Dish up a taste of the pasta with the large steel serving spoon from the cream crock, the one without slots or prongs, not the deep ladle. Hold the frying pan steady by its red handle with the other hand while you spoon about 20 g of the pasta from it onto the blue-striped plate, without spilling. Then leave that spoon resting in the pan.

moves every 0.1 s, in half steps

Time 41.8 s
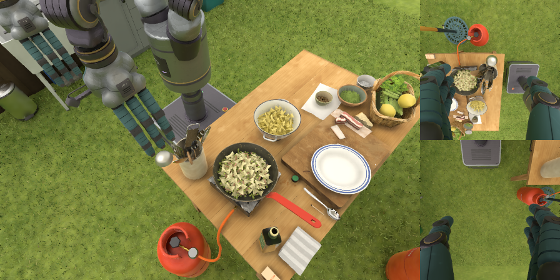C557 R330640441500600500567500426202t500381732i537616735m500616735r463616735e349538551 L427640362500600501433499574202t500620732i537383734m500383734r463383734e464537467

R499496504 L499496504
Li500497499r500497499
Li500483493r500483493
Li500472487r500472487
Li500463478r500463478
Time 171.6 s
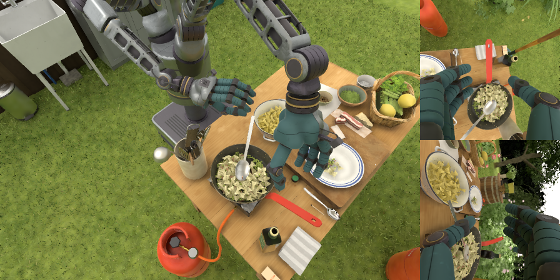C557 R514695414592526470518405476079t500445732i537553734m500553735r463552735e363611502 L547681329502591459419477446100t500566732i537438735m500438735r463437735e494579462

hold
hold
hold
hold
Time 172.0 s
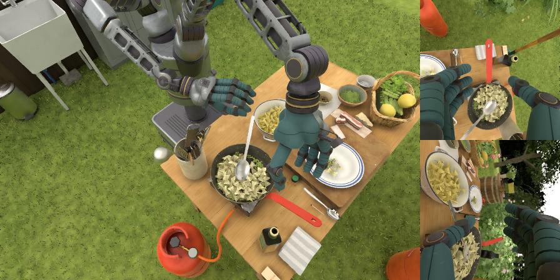C557 R514695414592526470518405476079t500445732i537553734m500553735r463552735e363611502 L547681329502591459419477446100t500566732i537438735m500438735r463437735e494579462

hold
hold
hold
hold
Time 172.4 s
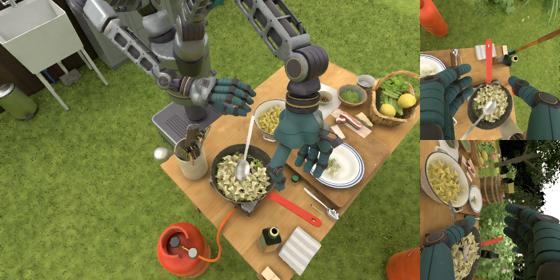C557 R514695414592526470518405476079t500445732i537553734m500553735r463552735e363611502 L547681329502591459419477446100t500566732i537438735m500438735r463437735e494579462

hold
hold
hold
hold
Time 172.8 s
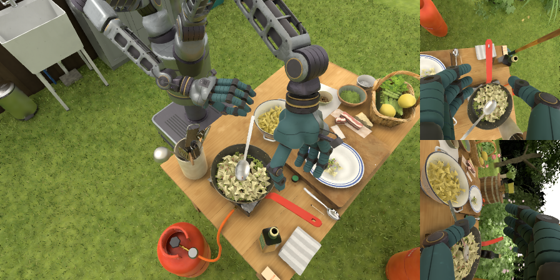C557 R514695414592526470518405476079t500445732i537553734m500553735r463552735e363611502 L547681329502591459419477446100t500566732i537438735m500438735r463437735e494579462

hold
hold
hold
hold
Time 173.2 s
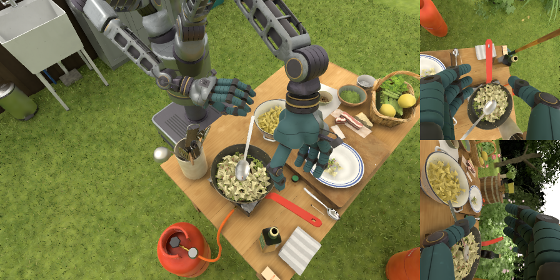C557 R514695414592526470518405476079t500445732i537553734m500553735r463552735e363611502 L547681329502591459419477446100t500566732i537438735m500438735r463437735e494579462

hold
hold
hold
hold
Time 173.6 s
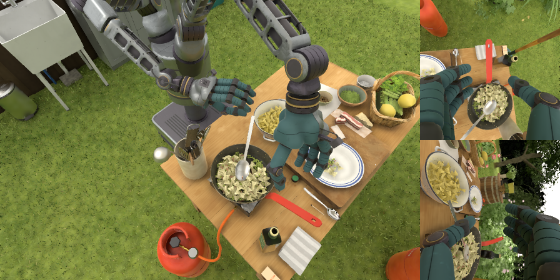C557 R514695414592526470518405476079t500445732i537553734m500553735r463552735e363611502 L547681329502591459419477446100t500566732i537438735m500438735r463437735e494579462

done
